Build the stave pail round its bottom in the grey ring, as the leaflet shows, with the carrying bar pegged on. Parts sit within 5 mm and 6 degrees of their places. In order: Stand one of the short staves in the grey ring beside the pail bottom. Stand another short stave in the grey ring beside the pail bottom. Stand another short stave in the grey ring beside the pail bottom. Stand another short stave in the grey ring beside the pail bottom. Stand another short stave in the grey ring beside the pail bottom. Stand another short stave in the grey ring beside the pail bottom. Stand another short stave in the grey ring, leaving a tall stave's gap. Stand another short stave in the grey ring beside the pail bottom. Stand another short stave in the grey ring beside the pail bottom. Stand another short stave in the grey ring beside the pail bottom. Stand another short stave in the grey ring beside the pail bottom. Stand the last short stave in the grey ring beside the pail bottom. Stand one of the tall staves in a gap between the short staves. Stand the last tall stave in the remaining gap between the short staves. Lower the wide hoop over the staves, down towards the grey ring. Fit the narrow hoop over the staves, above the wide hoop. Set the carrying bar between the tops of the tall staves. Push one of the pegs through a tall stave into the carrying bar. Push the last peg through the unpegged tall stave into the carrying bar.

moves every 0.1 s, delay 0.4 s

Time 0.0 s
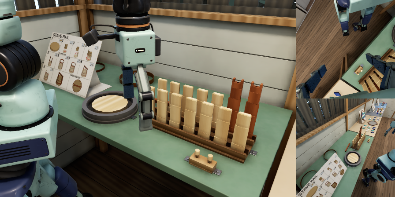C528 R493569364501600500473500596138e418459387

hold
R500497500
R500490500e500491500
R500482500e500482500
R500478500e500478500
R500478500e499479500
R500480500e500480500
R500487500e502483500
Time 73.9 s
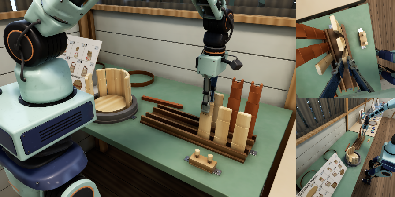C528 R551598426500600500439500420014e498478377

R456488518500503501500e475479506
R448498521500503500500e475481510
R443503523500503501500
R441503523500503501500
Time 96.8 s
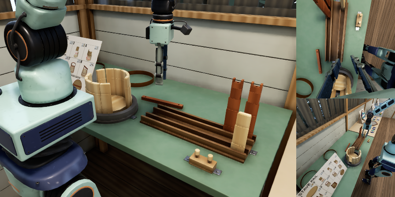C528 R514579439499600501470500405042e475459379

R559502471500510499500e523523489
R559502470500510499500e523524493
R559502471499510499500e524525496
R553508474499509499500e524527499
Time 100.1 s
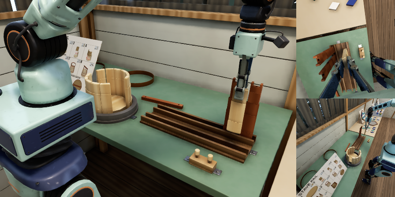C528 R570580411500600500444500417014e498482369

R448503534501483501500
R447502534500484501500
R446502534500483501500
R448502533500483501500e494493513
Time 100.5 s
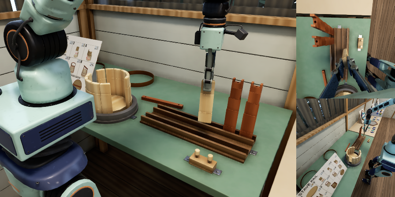C528 R546580427501600499468500405014e490472371

R448502534501483501500e497495514
R448502533500484501500e498496517
R447502534500484501500e499496521
R447502534501483501500
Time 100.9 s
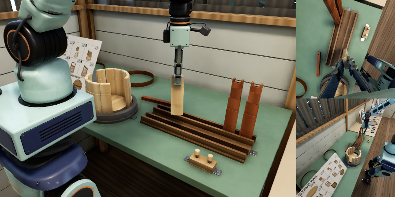C528 R526581440501600499490499401014e485465377

R447503534501483501500
R448503532500484501500
R447503531500484501500
R452505522501487501500
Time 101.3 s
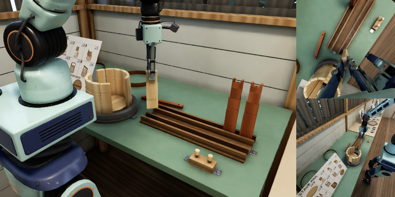C528 R500582457501600499518499402014e483463385

R460507509501492501500
R473506500501496501500
R488502498
hold
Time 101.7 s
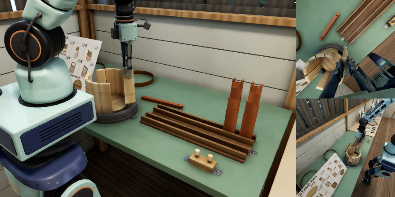C528 R478583471501600499541499409014e483462399

hold
hold
R498508501499500500500
R497517500
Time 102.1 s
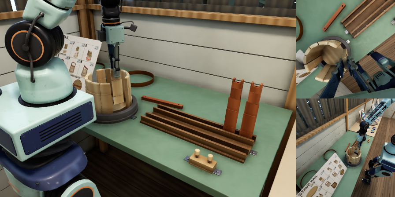C528 R468585472500600500546500411014e481461404

R498521500
R498521500
R498520500
R498519500e508509514
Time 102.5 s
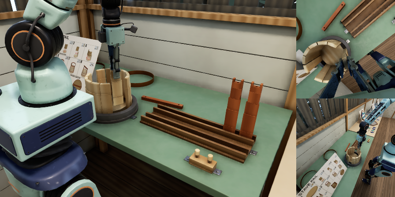C528 R468588472500600499546499411014e482462405

R499517500e507509512
R499513500e504507510
R498507500
R500505499
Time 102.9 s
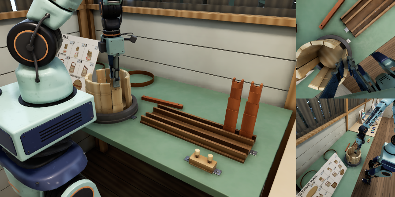C528 R467597472500600499546499411014e485466411

R500505499499500500500
hold
R500505499
R500505499499500500528
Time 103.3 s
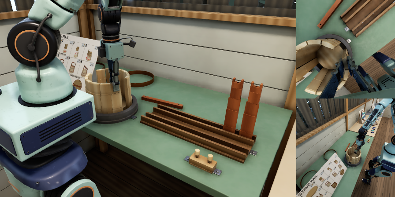C528 R467600472500600500546500411014e487468415

hold
hold
hold
hold
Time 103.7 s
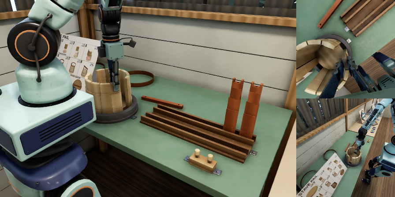C528 R467600472501600499546499411014e487468415

hold
R501497500
R501484500
R501468500
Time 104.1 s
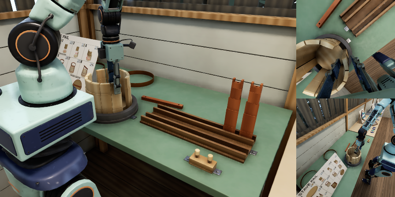C528 R467602472501600499546498411042e487469416

R503458499501501500500
R509455498500502500500
R524462493500507501500
R539473488500512501500e497496466
R552483483500515500500
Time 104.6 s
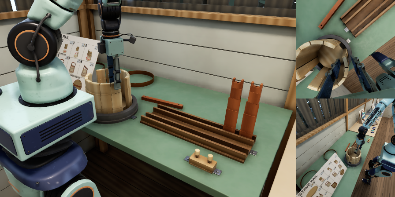C528 R467594472501600499546499411042e485465411

R559489482499517500500
R561492481499518500500
R562493481500518500500
R562493480500518499500
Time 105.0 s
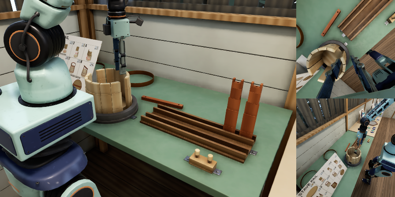C528 R476578469500600500537500407042e479460396

R562493480500518499500
R562492480499518499500
R562493480499518499500e516513493
R561493481500518499500e518515494
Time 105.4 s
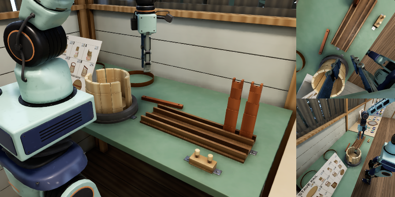C528 R502574460499600500512500401042e482462387

R561493481500518499500e518516498
R562493480499518499500e519517501
R562493481499518499500e521520504
R561494481500518499500
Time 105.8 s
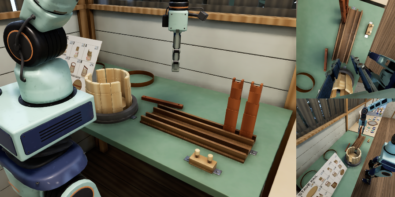C528 R528570451499600500485500401042e487466383

R559496481500517499500
R548508485499514499500
R535521490499510499500
R519531496500505498500
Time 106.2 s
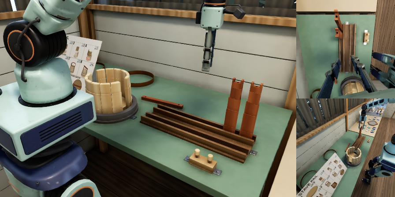C528 R555567442499600500459499409042e496474382

R506535499500502498500
R500535500
R500530501
R499518500e505508497
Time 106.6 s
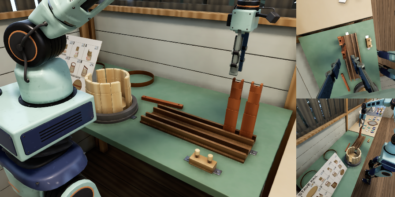C528 R575570435498600500441499420042e506485386

R500506500
hold
hold
R499500500500500500460
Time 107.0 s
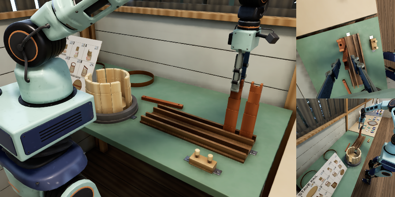C528 R577583435499600500439499421042e509491386

R499500500500500500460
R500500500500500500460
hold
hold
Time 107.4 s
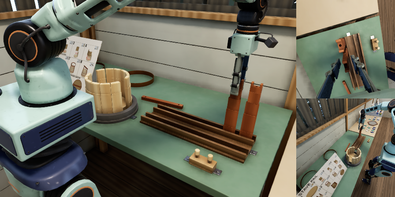C528 R577586435500600500439500421042e510492385

hold
R500497500
R500483500
R500467500
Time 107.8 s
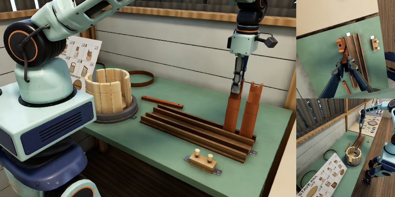C528 R577586435500600500439500421013e509492385

R498455501
R493452504500502500500
R478457511500507500500
R462466519500512500500
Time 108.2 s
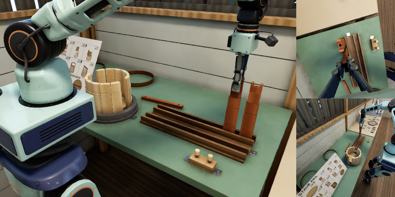C528 R577583435500600500439500421013e509490385

R450475525500515500500e472468503
R444480528500516501500
R442483528500517501500
R442484528500518501500
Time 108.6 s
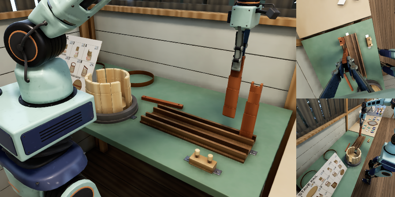C528 R575566436500600500437500422013e502481386

R442484529500518501500
R443483529500517501500
R443483529500517501500e468482513
R442483529500517501500
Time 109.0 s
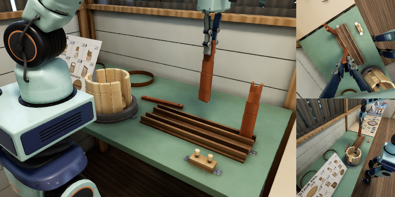C528 R550555449501600500419501441013e488466389

R442484529500517501500
R442484530500518501500
R442486529500518501500
R442488528500517501500
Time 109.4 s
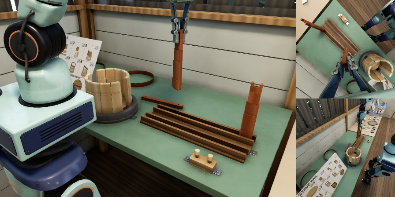C528 R525548462501600500407501464013e472456395

R442491529501517501500
R441493530501518500500e489498509
R442495530500518500500e497500511
R441497530500518501500e501502515
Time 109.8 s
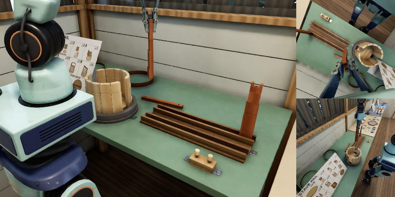C528 R503542474501600500401501487013e457450402

R440500531501518501500e504504519
R441502531501518501500
R441502530501518501500
R443503529501518501500
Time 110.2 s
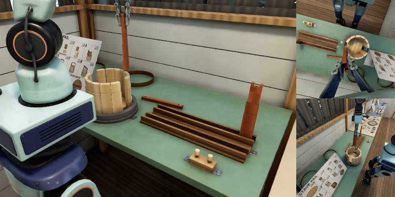C528 R474538488501600499401502517013e451449406

R450510525501516500500
R460519520501513500500
R479531510501508501500e505509519
R496540501e509507511
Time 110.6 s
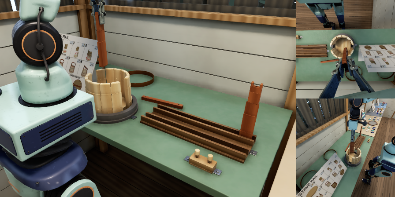C528 R449539502501600499410501543013e453451417

R506545496501501501500e510506507
R507544494e509506508
R507540494
R506533495
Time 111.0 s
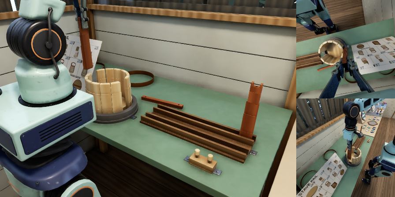C528 R432547510501600499419502559013e454456429

R503519497
R501506499
hold
hold
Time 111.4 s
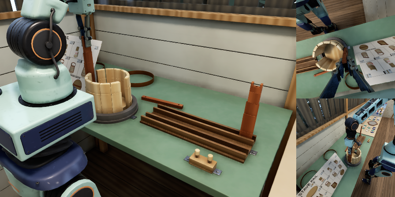C528 R434566508501600500420501560013e458459433

R505507498500501500500
R509514496
R509514496500501501500
R506509497
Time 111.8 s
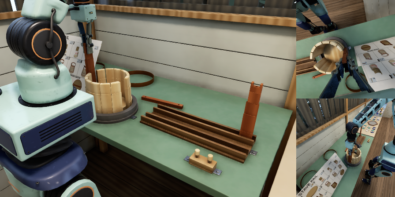C528 R435571508501600500420501560013e459460434

R502509498
R500511499
R499512501
R499512501
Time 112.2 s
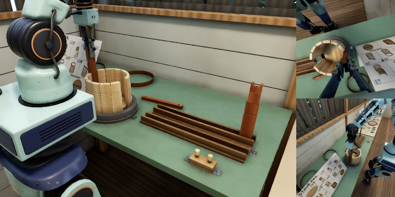C528 R438575506500600500421500561013e460460435

R499513500
R500513499
R500510499
R501506500
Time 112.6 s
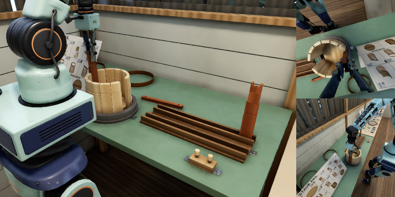C528 R438580506500600500421500561013e461462437

R500503500
hold
hold
hold
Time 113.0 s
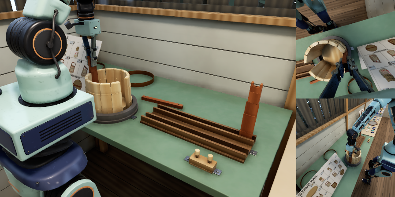C528 R438585506500600500421500561013e462464439

R501503501500500500529
hold
hold
R500499499
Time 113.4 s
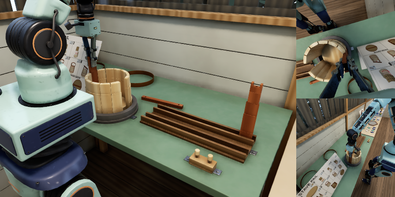C528 R438585506500600500421500561013e462464440

hold
hold
R500491501e502498495
R500476500e500493487
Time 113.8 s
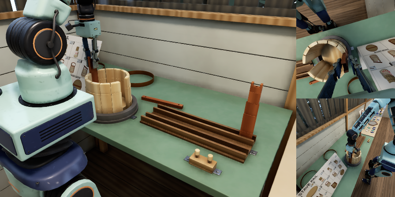C528 R438586506500600500421500561037e462464440

R501462500
R502455499
R510457496500503500500
R523466489499507500500
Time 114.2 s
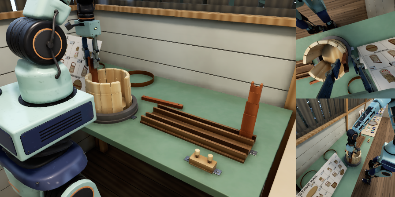C528 R438586506500600500421500561042e462464439

R538479481499511500500
R549492475500514500500
R556500471500517500500e500492473
R557502471499517500500
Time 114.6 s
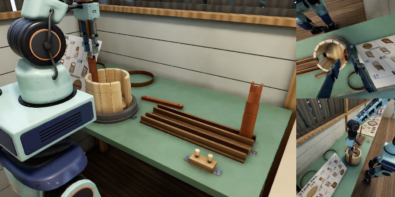C528 R440567505500600501422500562042e458457429

R557502471499517500500
R557501471499517500500
R557501470500517500500
R558502471500517499500
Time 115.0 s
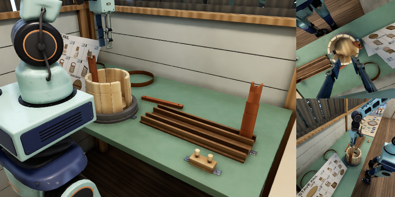C528 R457561496500600501433500574042e456452416

R557501471499517499500
R558501471499517499500
R558502470499517500500e521506492
R558502471500517500500e523508491
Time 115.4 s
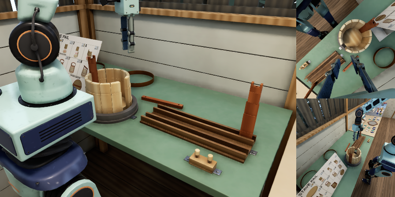C528 R481562483499600500455499589042e457451409

R557502471500517499500e523509493
R556501471499517499500e523510494
R557501471499517499500e526512495
R557502471500517499500
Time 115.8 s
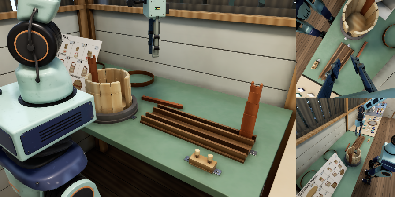C528 R509563468499600500482500598042e464453406

R557502471500517499500
R557502471500517499500
R557502472499517499500
R557502472499517499500e532525496
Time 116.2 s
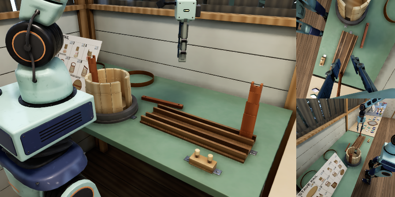C528 R534563455499600500508500600042e475457402

R557502472500517499500
R558502470500517499500
R551509474500515499500
R539521481500511499500
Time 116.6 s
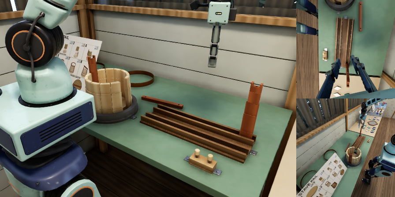C528 R555564443499600500530500595042e487466401

R525531488499507499500
R511536495
R502536501500501498500
R499533501
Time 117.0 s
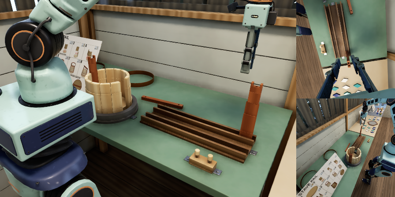C528 R582565429499600500555500583042e502480400

R499524501
R500511501
R500502501
hold
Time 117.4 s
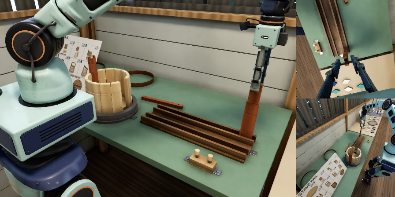C528 R589580425499600500561501579042e508489400

hold
R500500500500500500460
R500500500500500500460
R500500500500500500460
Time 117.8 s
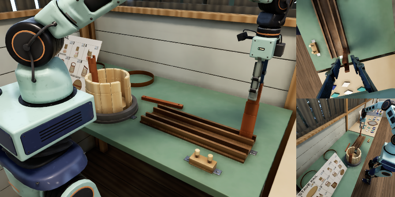C528 R589586426500600500561500579042e509490400

hold
hold
hold
R500492500e500499496
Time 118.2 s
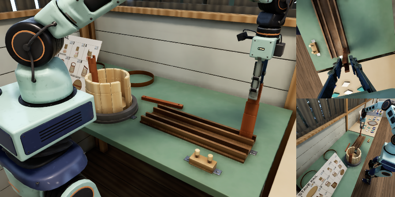C528 R589586426500600500561500579024e509490400

R500477500
R500463499
R499455501500499500500
R491459504500496501500
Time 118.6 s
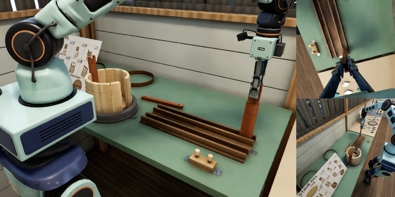C528 R589586426500600500561500579013e509490400

R478468509500491501500
R463481515500485500500
R451492520500479500500
R444500523500476501500e469468495
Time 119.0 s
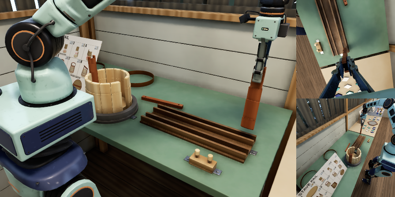C528 R588570426500600500560500580013e506486400

R443502524500476501500e470473496
R443503523500476501500e471477498
R442503524500476501500
R443502524500476502500
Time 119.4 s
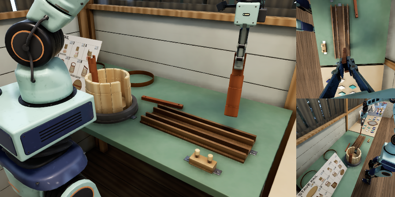C528 R571563433501600500538500593013e495472399

R443502524500476502500
R443503524500476501500
R443503524500476501500
R443502523500476501500
